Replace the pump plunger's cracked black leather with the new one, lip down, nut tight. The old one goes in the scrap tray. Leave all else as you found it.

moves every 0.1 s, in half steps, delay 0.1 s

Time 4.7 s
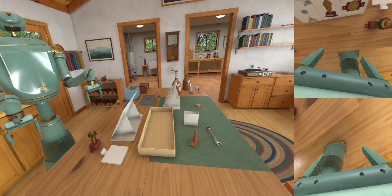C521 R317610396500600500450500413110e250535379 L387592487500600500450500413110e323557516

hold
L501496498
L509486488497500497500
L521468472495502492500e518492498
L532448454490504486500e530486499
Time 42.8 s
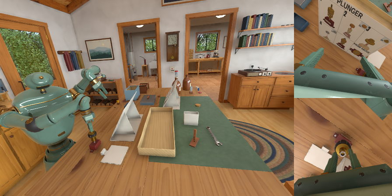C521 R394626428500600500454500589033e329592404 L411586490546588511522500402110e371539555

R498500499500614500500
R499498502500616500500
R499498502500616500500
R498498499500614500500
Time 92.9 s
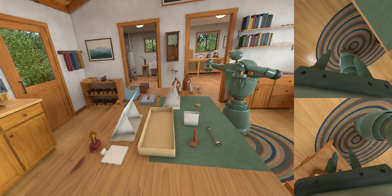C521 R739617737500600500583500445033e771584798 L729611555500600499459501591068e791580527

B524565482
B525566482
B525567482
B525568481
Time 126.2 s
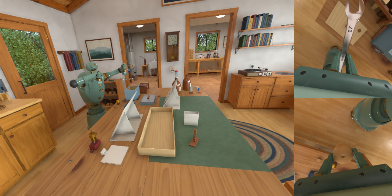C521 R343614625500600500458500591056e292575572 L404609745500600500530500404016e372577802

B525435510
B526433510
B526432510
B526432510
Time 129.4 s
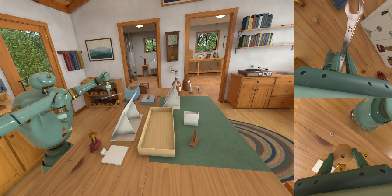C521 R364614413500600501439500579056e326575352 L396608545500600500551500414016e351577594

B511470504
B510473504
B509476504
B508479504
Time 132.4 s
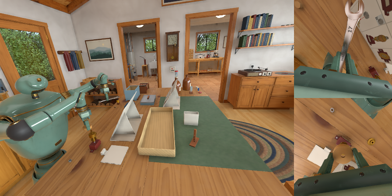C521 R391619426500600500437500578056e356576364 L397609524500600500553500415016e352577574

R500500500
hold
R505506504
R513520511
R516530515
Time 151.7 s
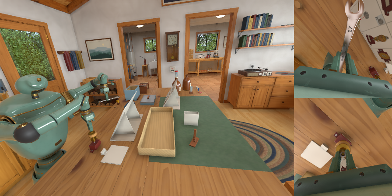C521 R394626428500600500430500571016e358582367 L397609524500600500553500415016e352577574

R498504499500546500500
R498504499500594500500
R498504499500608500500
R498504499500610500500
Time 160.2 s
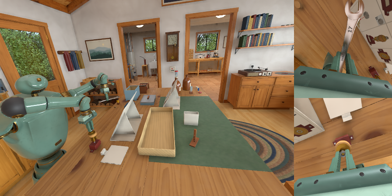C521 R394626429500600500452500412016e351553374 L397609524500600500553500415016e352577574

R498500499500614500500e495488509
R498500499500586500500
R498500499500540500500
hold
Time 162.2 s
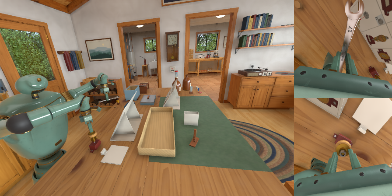C521 R394627428500600501573500431033e356572367 L397609524500600500553500415016e352577574

R498498499498386499500
R498500499500386500500
R500500500500386500500
R499500502500386500500
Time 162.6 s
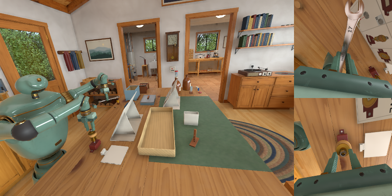C521 R394626428500600500599500513033e358581366 L397609524500600500553500415016e352577574

R497500501500384500500e506548507
R498500499500384500500
R498500499500386500500
R500500500500386500500
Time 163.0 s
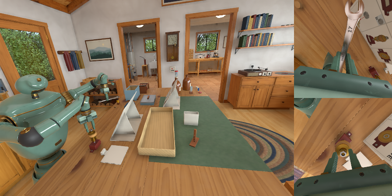C521 R394627428500600500552500585033e359591368 L397609524500600500553500415016e352577574

R499500502501386498500e502522507
R497500501501386498500e500504500
R498498499500386500500e501496498
R498498499500388500500e500500500
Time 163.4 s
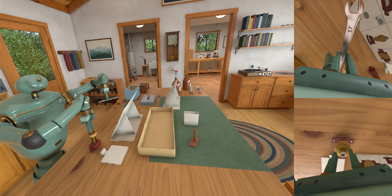C521 R394627428500600500467500594033e359593369 L397609524500600500553500415016e352577574

R498498499500406500500e500502500
R498498499500428500500e500498500
R498500499500452500500
R500500500500472500467
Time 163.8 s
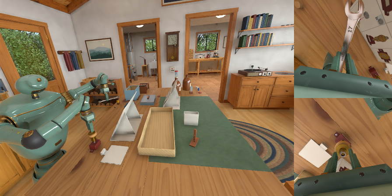C521 R394627428500600500421500561033e359594369 L397609524500600500553500415016e352577574

R499498502500486500500
R498498499
R498498499
R498498499500508500500
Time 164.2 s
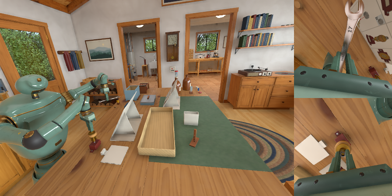C521 R394627428500600500417500556016e360594369 L398609524500600500553500415016e352577574

R498498499500548500500
R498498499500592500500
R498498499500610500500
R498498499500614500500
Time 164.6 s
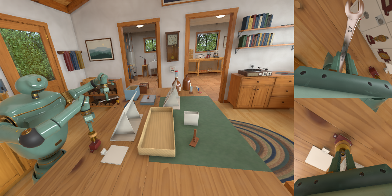C521 R394627428500600500461500592016e359588367 L397609524500600500553500415016e352577574

R498498499498616499500
R498498499498614499500
R498498499500612500500
R498498499500612500500
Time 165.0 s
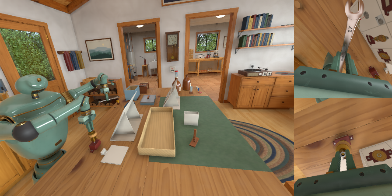C521 R394627429500600501546499589016e357578366 L397609524500600500553500415016e352577574

R498498499497612501500
R498498499497614501500
R498498499500614500500
R498498499500612500500
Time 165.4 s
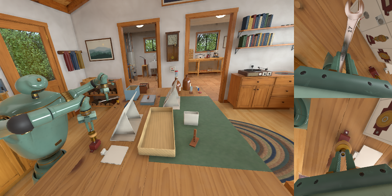C521 R394627429500600501598499521016e355568367 L397609524500600500553500415016e352577574

R498498499499612502500
R498498499499612502500
R498500499499612502500
R498500499499612502500
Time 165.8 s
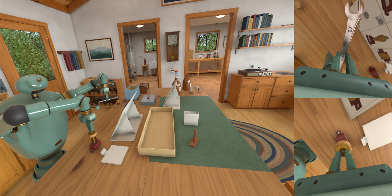C521 R394627429500600501579500439016e353559370 L397609524500600500553500415016e352577574

R498500499499612502500
R499498497500612500500e489470517
R499498497500614500500e496488509
R499498497500614500500e499498502
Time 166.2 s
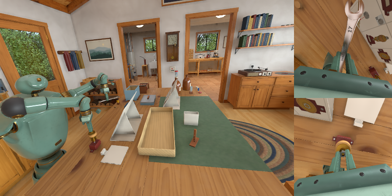C521 R394627429500600500504500400016e351553374 L397609524500600500553500415016e352577574

R498498499500612500500e500500500
R498498499500612500500e502502501
R498498499500612500500e501500503
R499498497500604500500
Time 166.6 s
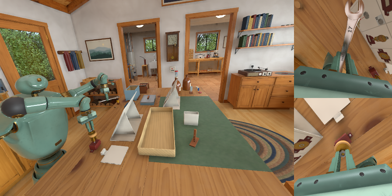C521 R394627429500600500426501432016e350553374 L397609524500600500553500415016e352577574

R499498497500564500500e495486509
R499498497500522500500
hold
hold
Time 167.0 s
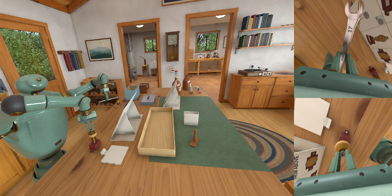C521 R394627429500600501410501457016e350551375 L397609524500600500553500415016e352577574

R499498497499500502517
hold
hold
hold
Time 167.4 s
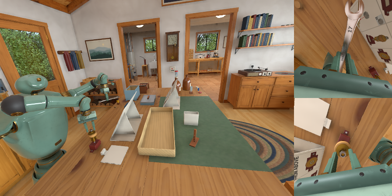C521 R394627428500600500410500457033e350551375 L397609524500600500553500415016e352577574

R497500501500490500500
R497500501500450500500
R497500501500406500500
R500500500501388498500
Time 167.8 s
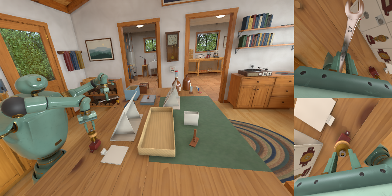C521 R394627429500600500432500426033e352555373 L397609524500600500553500415016e352577574

R500500500501386498500
R498498499500386500500
R498498499500384500500
R500500500500384500500
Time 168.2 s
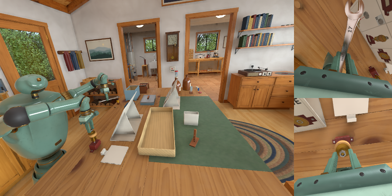C521 R394627428500600500515500401033e355565368 L397609524500600500553500415016e352577574

R500500500500386500500
R497500501500386500500
R497500501500386500500
R498500499498386499500
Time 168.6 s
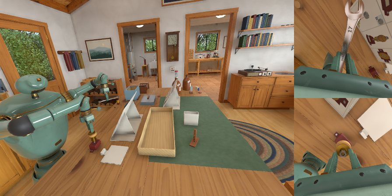C521 R394627428500600501586501449033e357575366 L397609524500600500553500415016e352577574

R498500499498384499500
R499498502500384500500
R499498502500386500500e507548505
R498500499500386500500
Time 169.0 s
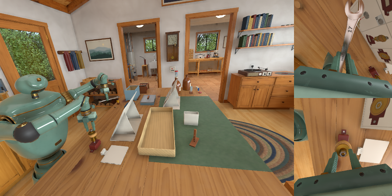C521 R394627429500600500594500535033e359585367 L397609524500600500553500415016e352577574

R498500499500386500500
R498500499500386500500
R498500499500386500500
R499500502501384498500e502520505
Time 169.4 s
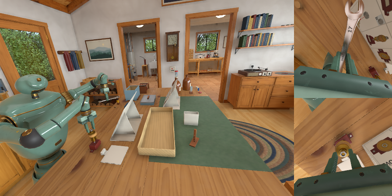C521 R394627428500600500532500595033e359593369 L397609524500600500553500415016e352577574

R499500502501384498500e501506503
R498498499500386500500e500498500
R498498499500390500500e499496497
R498498499500406500500
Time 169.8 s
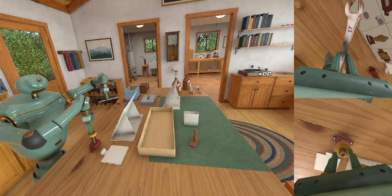C521 R394627429500600500448500585033e359594369 L397609524500600500553500415016e352577574

R498498499500428500500e500500500
R498500499500452500500
R498498499500472500467
R500498500500486500500
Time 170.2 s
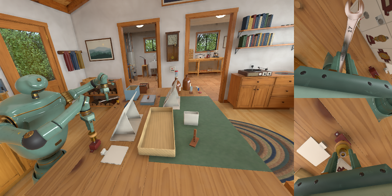C521 R394627428500600500418500558030e359595369 L397609524500600500553500415016e352577574

R500500500
hold
R498500499500510500500
R498500499500550500500
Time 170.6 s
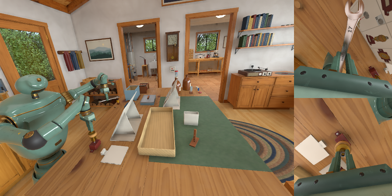C521 R394627428500600500419500558016e359594369 L397609524500600500553500415016e352577574

R498500499500590500500
R498500499500610500500
R498500499500614500500
R498500499500614500500
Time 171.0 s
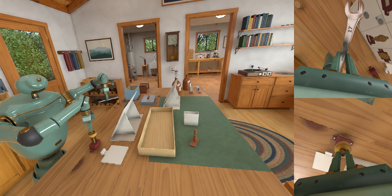C521 R394627428500600500482500598016e359586367 L397609524500600500553500415016e352577574

R498500499500614500500
R498500499500612500500
R498500499498612499500
R498500499499614502500
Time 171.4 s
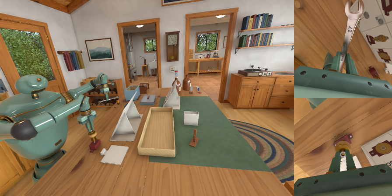C521 R394627429500600500564499577016e357576366 L397609524500600500553500415016e352577574

R499500497499614502500
R499500497497612501500
R499500497497612501500
R499500497499612502500
